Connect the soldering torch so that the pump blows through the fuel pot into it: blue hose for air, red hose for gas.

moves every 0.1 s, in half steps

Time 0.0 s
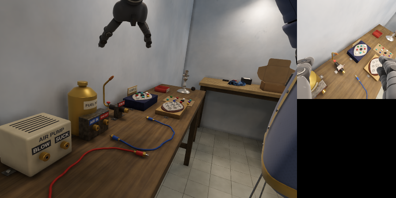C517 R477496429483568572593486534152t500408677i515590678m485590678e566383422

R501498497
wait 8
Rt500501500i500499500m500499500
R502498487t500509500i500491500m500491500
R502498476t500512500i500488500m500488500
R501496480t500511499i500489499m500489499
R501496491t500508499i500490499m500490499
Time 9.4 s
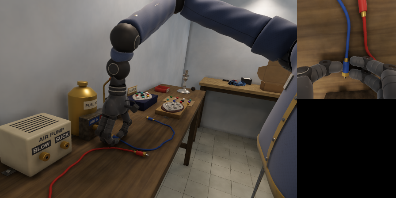C517 R476583395500600500448500414013t500481658i515516660m485516659e525443476

Rt500503500i500496500m500496500
Rt500499500i500496500m500501500
Rt500499500i500501500m500501500
R502494499t500509495i500494497m500493497
R503470497501500502500t500519489i500487492m500485492
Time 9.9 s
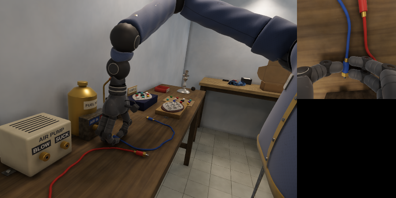C517 R476583396501600500448500414008t500483657i515513659m485514659e525443476

R504442492499500504500t500521487i500483491m500483491
R510416480500498511500t500517490i500485492m500486493e531450508
R519406464499496522500t500516491i500486493e539436507
R528408443497496533500e541438507
R536418430494496543500e537448504
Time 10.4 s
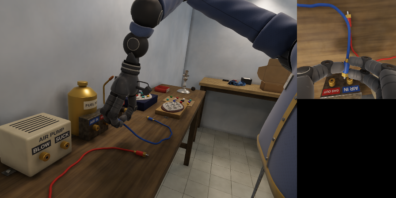C517 R480561387481598498451489413006t500485657i515513659m485513659e534429477

R541428419491496546500t500519488i500483491m500483491e525456493
R542436411488494545500t500521486i500481489m500481490e512460479
R543442402487494534500t500523484i500479487m500479488e499462460
R545446395487494524500i500479488e490464448
R542448392489492510500e487466441
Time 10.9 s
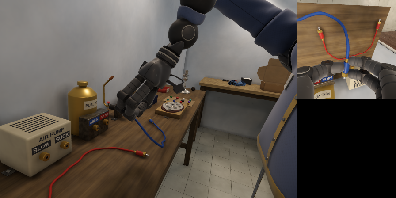C517 R491545362452587487463467413005t500485657i515512659m485513659e535416467

R533456390492490501500e485472440
R507474395493492498500e473492442
R482498407495494498500e460516446
R449528433499494492500e452540462
R425550461505494485500e448556474
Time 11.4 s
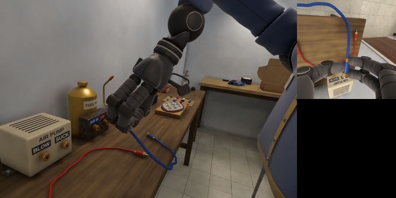C517 R486545339456588482467466412005t500485657i515512660m485513659e527414449

R410564486511494473500e449562476
R408568499517494460500
R410568504520496455500
R415566505518496455500
R420564507514496461500e451556428
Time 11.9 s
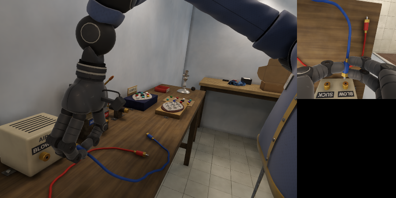C517 R464563340493600495463492407005t500485657i515512660m485513659e512430437

R429560510509498471500e459550434
R446548511507498485500
R464536511504498494500
R481520507
Rt500521486i500482489m500482490
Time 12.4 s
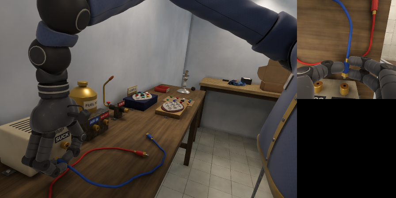C517 R453574342505600499464500407005t500485657i515512660m485513659e506439426

Rt500518489i500484491m500484492
Rt500517490i500485492m500485493
Rm500485492
R500498500
R492500501499496496500
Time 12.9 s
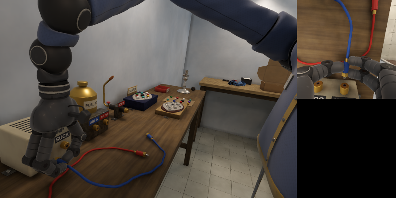C517 R453574343504600499464500407006t500484658i515512660m485513660e506439426

R484502504496492495500
R482502504496492495500
R485500505499494496500
R489498504
R489498504
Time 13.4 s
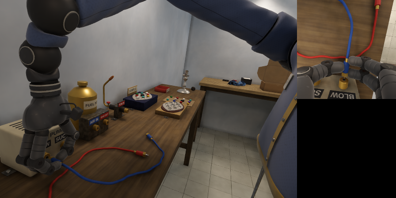C517 R448574344508600497469500405006t500484658i515512660m485513660e505441425

R489498504
R487498505
R481498507500498500500t500520487i500482489m500483490
R478500510500496500500t500522485i500480488m500481489
R476500511t500524483i500478486m500479487
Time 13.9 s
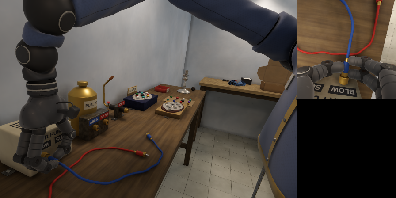C517 R446574345508600497471499404005t500485658i515512660m485513660e504442425

R476500511
R477500508
hold
hold
R487500505
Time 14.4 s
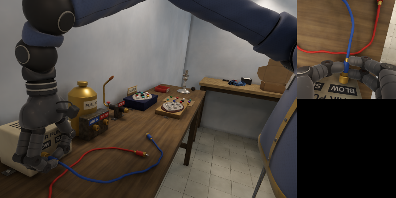C517 R446574345508600497472499404005t500485657i515512660m485512659e504442424

R494500502e501496497
R500500500
R504500499
hold
hold
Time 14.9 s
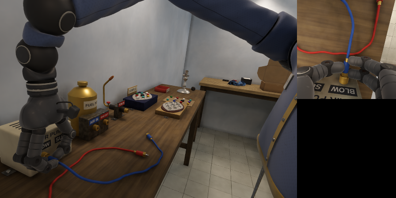C517 R446574345508600497471499404005t500485657i515512660m485513660e505441425

R502498499t500524484i500479487m500480488
R500498500t500517489i500486491m500486492
Rt500503497i500499497m500499497
R502494499t500498501i500504500m500504500
R510472499500496500500t500489502i500512500m500512500
R520450497499490503500t500488503i500513501m500512501
R530446502497478514500t500491500i500509500
R539458507495466523500t500498499i500502500m500502500
